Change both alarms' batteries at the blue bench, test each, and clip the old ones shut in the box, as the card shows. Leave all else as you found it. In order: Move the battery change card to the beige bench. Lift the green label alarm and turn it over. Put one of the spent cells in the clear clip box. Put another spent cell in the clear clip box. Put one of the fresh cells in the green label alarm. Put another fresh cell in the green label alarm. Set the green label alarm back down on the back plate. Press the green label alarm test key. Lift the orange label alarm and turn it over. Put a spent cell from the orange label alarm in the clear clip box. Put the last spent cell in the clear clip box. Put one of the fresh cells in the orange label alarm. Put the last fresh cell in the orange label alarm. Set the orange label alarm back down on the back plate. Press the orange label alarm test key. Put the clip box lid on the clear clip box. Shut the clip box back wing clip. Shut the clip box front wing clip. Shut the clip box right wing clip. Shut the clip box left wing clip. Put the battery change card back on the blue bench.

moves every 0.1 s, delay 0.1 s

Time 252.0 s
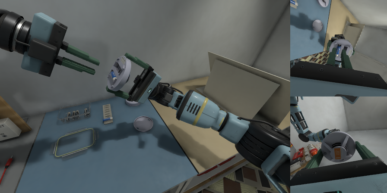C537 R483534327428439468556421525099e581572295 L469530326573559535554419525018e379547274

R500500500508507504500 L483524507491486504500e492499491
R500500500516514507500 L484526507490486504503e493498492
R500499500526522511500 L484525508490486504500
R500499500534528515500 L485525508490486504500
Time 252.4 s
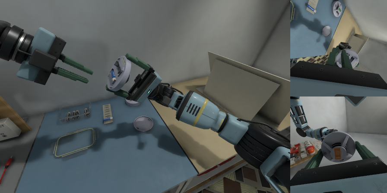C537 R483534327428438468562422509099e581573295 L462540328562568539551427546020e376546270

R499500500536531516500 L485526508490486505500
R499500500536531516500 L485526508490486505500
R500500500537531516500 L487525507490486504500
R500500499537531517500 L489525508491486504500
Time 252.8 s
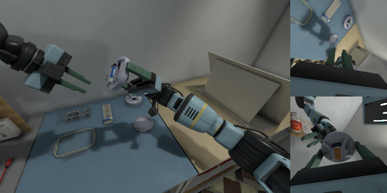C537 R483534327428439468567451443099e578580293 L455551332548578540543439566021e375547270

R500500499537531517500 L491525509491486505500
R500500500537532516500 L492525509490486505500
R500499500537532516500 L494524510490486504500
R500499500537531517500 L496524510490486504500
